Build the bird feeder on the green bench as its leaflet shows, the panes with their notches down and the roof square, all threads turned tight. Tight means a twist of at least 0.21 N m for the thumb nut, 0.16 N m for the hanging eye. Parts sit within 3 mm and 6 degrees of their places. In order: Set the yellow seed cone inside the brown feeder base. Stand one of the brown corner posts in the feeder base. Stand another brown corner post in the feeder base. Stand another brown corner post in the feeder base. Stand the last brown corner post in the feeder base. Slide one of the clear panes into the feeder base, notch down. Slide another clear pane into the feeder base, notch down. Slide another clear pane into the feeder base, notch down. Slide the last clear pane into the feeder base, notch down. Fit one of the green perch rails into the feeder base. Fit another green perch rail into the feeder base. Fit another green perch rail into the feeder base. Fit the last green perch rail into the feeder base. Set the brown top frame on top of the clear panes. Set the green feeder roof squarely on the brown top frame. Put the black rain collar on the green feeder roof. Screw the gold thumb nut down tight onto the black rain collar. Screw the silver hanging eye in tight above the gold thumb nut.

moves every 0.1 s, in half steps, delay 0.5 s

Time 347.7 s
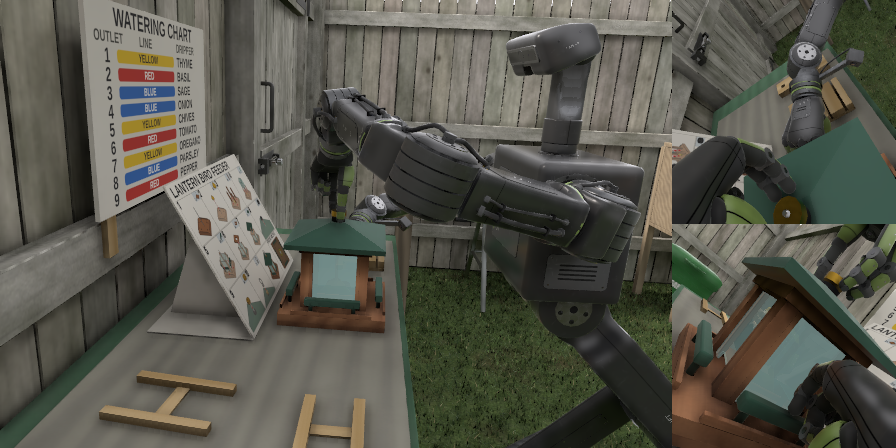C515 R510600518476582447466442426025t516520607i516575608m506543574r490541566l479539560e580571615 L506559493500600499517499401045t515485625i524426625m506424625r490460566l478461560e531525400

L500498500500402500500t500498500i500499500m500499500
L498500499501400498500t500498500m500499500e508444587
Ri501491499 L498500499500398500500
L501498498498398499500
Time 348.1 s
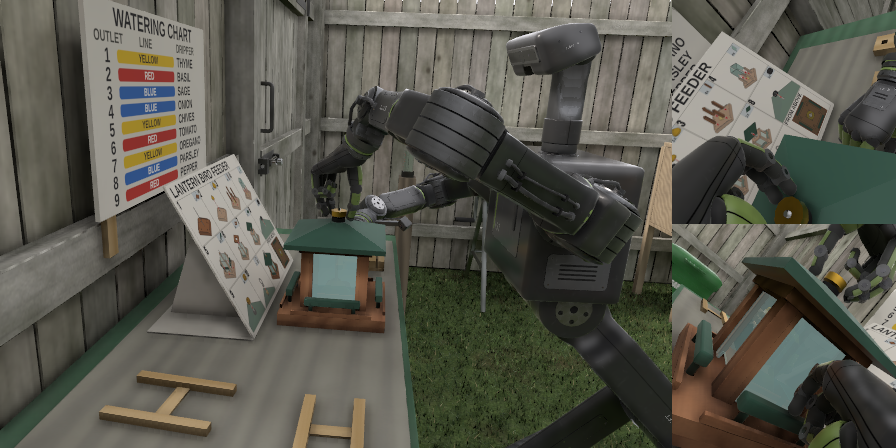C515 R510600518476582447466442426025t516520607i516575608m506543574r490541566l479539560e580571615 L506559493501600500576499435039t515481624i524428625m506427625r490460566l478461560e536512399

L501498498500400497500e503478596
L501500498500400497500
L501500498498400499500t500495500i500505500m500505500
L503500500498400499500e484526572
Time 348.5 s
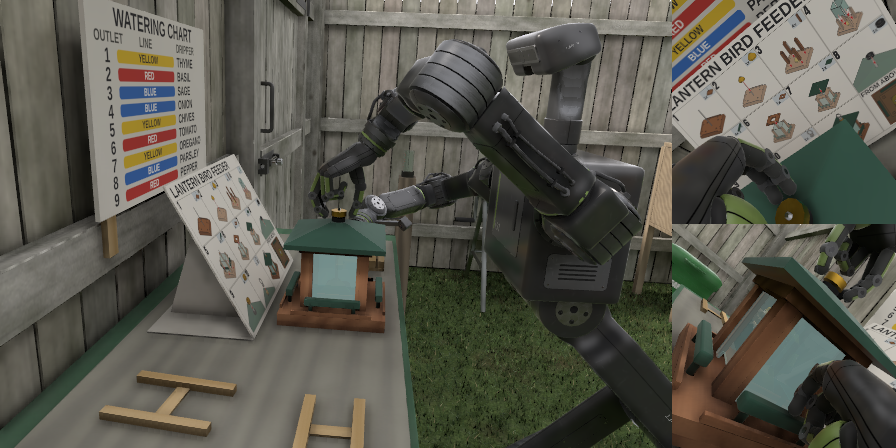C515 R510600518476582447466442426025t516520607i516575608m506543574r490541566l479539560e580571615 L506559492501600502600499503037t515480624i524427625m506427625r490460566l478461560e538499413

Ri501491500 L501500498501406498500t500495500i500505500m500505500e468550551
L501502498501422498500t500501500i500505500m500505500
L500502497501444498500i500505500m500505500
L500498497500474500500i500505500m500505500
